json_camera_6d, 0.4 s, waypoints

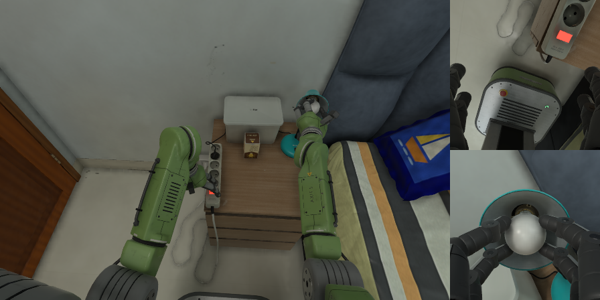R 297 -140 852, 27 -62 74, 77 60 23, 29, tips 19 -22 146, 18 23 146, -18 23 146, -18 -22 146. L -98 136 753, 0 59 81, 96 -23 17, 126, tips 18 74 147, 18 -74 147, -18 -74 147, -18 74 147. Camera 1330, 0 -59 -81
{"right": {"position": [0.297, -0.140, 0.852], "rotation": [0.585, -0.503, -0.636, 0.766, 0.601, 0.229], "gripper": 0.029, "thumb": [0.019, -0.022, 0.146], "index": [0.018, 0.023, 0.146], "middle": [-0.018, 0.023, 0.146], "ring": [-0.018, -0.022, 0.146]}, "left": {"position": [-0.098, 0.136, 0.753], "rotation": [-0.289, -0.771, 0.568, 0.957, -0.235, 0.169], "gripper": 0.126, "thumb": [0.018, 0.074, 0.147], "index": [0.018, -0.074, 0.147], "middle": [-0.018, -0.074, 0.147], "ring": [-0.018, 0.074, 0.147]}}

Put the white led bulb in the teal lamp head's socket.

{"right": {"position": [0.298, -0.140, 0.852], "rotation": [0.963, 0.159, -0.217, 0.017, 0.769, 0.639], "gripper": 0.014, "thumb": [0.018, -0.013, 0.143], "index": [0.019, 0.011, 0.143], "middle": [-0.017, 0.011, 0.143], "ring": [-0.017, -0.010, 0.142]}, "left": {"position": [-0.097, 0.136, 0.753], "rotation": [-0.289, -0.771, 0.568, 0.957, -0.235, 0.169], "gripper": 0.126, "thumb": [0.018, 0.074, 0.147], "index": [0.018, -0.074, 0.147], "middle": [-0.018, -0.074, 0.147], "ring": [-0.018, 0.074, 0.147]}}
